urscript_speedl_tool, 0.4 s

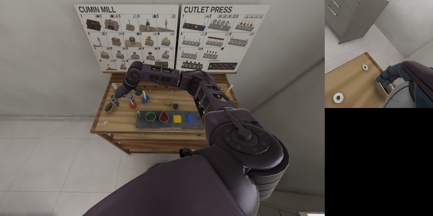R -194 467 333, 1 100 -1, -98 1 -19, 70, tips 12 -2 104, 20 80 105, 5 81 105, -8 34 55, -18 33 50. Base. Head -30 57. Camera 610, 0 84 54, 100 0 0

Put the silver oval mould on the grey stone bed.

speedl(in_tool([-0.092, 0.201, 0.083, -0.02, 0.01, 0.54]), a=5)
rq_move(34)
set_thumb([0.000, 0.000, 0.000])
set_index([0.000, 0.000, 0.000])
set_middle([0.000, 0.000, 0.000])
set_ring([0.000, 0.000, 0.000])
set_little([0.000, 0.000, 0.000])
set_base([0.000, 0.000, 0.000])
set_head([0.00, 0.00])
